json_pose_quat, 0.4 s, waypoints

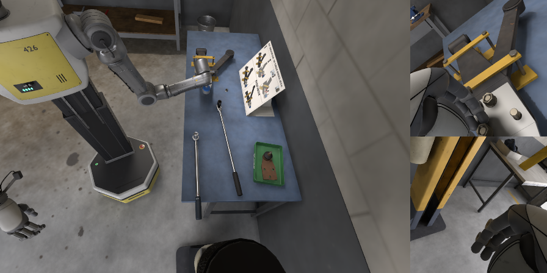R 486 -227 193, 0 0 -100, 99 17 0, 43, tips 14 21 134, 25 81 135, 7 80 136, -11 81 131. L -13 724 94, 2 1 -100, 92 -40 1, 17, tips 16 -35 134, 25 -69 135, 6 -69 135, -11 -44 66. Base. Camera 826 250 1025, -42 28 -87, 45 89 7
{"right": {"position": [0.486, -0.227, 0.193], "rotation": [0.000, -0.644, -0.765, -0.001], "gripper": 0.043, "thumb": [0.014, 0.021, 0.134], "index": [0.025, 0.081, 0.135], "middle": [0.007, 0.080, 0.136], "ring": [-0.011, 0.081, 0.131]}, "left": {"position": [-0.013, 0.724, 0.094], "rotation": [0.002, 0.836, 0.549, 0.009], "gripper": 0.017, "thumb": [0.016, -0.035, 0.134], "index": [0.025, -0.069, 0.135], "middle": [0.006, -0.069, 0.135], "ring": [-0.011, -0.044, 0.066]}, "base": [0.000, 0.000, 0.000]}

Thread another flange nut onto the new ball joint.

{"right": {"position": [0.485, -0.226, 0.194], "thumb": [0.014, 0.020, 0.135]}, "left": {"position": [-0.013, 0.726, 0.092], "rotation": [0.000, 0.622, 0.783, -0.001], "gripper": 0.027, "thumb": [0.015, -0.029, 0.134], "index": [0.026, -0.072, 0.136], "middle": [0.006, -0.071, 0.136], "ring": [-0.011, -0.043, 0.071]}}
